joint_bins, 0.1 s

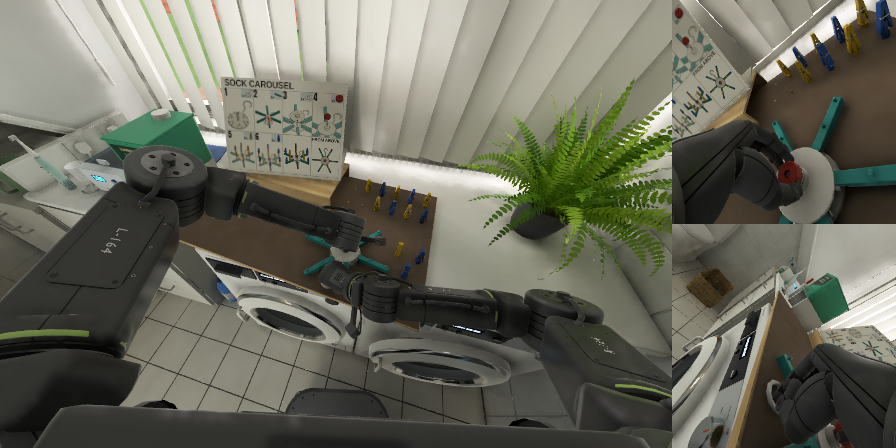R joints 45 35 -87 123 5 -52 37, 400 30 24, 35 9 -93, 47 85 26, 0, tips 18 37 68, 14 40 104, 5 37 62, -9 34 56, -19 33 50. L joints 91 14 -116 103 46 -72 109, 503 -11 60, -1 -1 -100, -100 -8 1, 20, tips 13 -22 104, 20 -55 105, 5 -55 105, -8 -34 54, -18 -33 49. Torso joints 803. Base. Head 2 49. Camera 132 2 580, 65 3 -76, 4 -100 0

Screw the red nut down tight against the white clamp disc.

128 128 128 128 128 128 128 0 128 128 128 128 128 128 128 128 128 128 128 128 128 128 128 132 135 123 133 123 149 108 14 128 128 128 128 128 128 128 129 128 128 128 128 128 128 128 128 128 128 128 128 128
